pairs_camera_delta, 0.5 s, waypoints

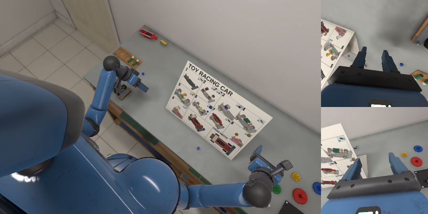R 413 190 769, 57 -30 76, 72 62 -30, 80. L -93 -103 1062, 55 38 75, -61 -43 67, 46. Base. Camera 1002, -2 -43 -90

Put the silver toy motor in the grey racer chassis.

R: position x=+0 y=+0 z=+0 | L: position x=+53 y=-3 z=-5 rotation rx=-27.7 ry=-9.5 rz=-17.9 | base forward=+0 left=+0 turn_left=+0.0
